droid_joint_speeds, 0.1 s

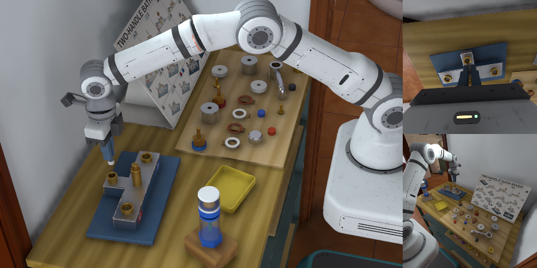R joints -21 47 65 0 68 22, 691 244 136, 0 -1 -100, 0 -100 1, 6. Torso joints 492. Camera 106 1329 1230, 23 -72 -65, -96 -28 -3

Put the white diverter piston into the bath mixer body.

[-0.04, 0.10, -0.07, 0.00, -0.02, 0.05, 1.00, 0.001]
